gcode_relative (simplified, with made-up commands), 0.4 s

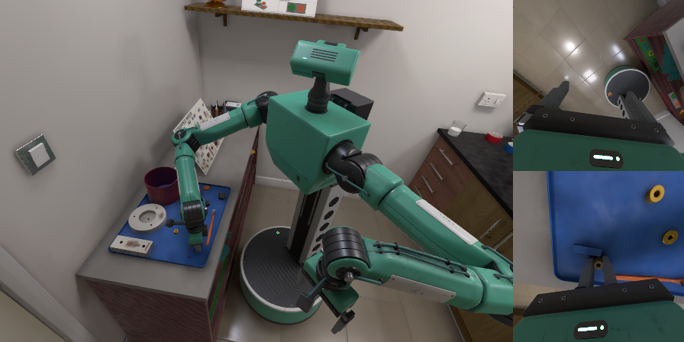R 526 -24 18, 0 0 -100, -34 -94 0, 17. L 390 449 313, 0 0 -100, 0 -100 0, 110. Base. Camera 675 564 900, -44 -64 -63, -85 52 7

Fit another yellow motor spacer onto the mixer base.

T1 G91 G1 X-4.0 Y-11.7 Z41.9 A-0.1 B0.1 C-1.6 S0.0
